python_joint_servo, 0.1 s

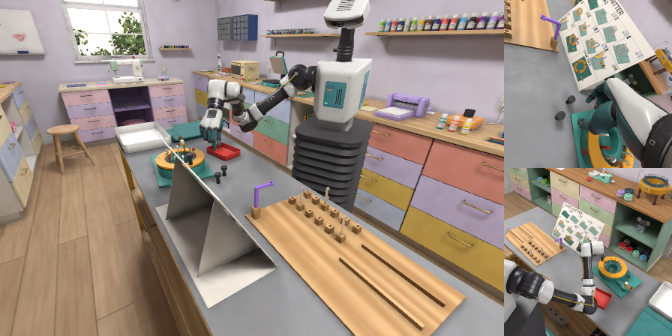R joints 28 43 119 55 -94 4, 498 -328 140, 0 2 -100, 93 37 1, 21, tips 15 21 125, 15 73 125, 6 43 74, -10 40 66, -22 39 59. Torso joints 270. Base. Camera 1183 263 504, -75 -47 -46, -53 85 1
arm.servo_j([0.491, 0.753, 2.084, 0.963, -1.645, 0.076])
arm.gripper.move(0.021)
arm.move_thumb(0.015, 0.021, 0.125)
arm.move_index(0.015, 0.073, 0.125)
arm.move_middle(0.006, 0.043, 0.074)
arm.move_ring(-0.010, 0.040, 0.066)
arm.move_little(-0.022, 0.039, 0.059)
torso.move(0.270)
base.move(0.000, 0.000, 0.000)

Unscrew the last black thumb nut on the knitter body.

arm.servo_j([0.588, 0.563, 1.991, 0.556, -1.770, 0.241])
arm.gripper.move(0.022)
arm.move_thumb(0.015, 0.022, 0.125)
arm.move_index(0.015, 0.072, 0.125)
arm.move_little(-0.021, 0.039, 0.059)
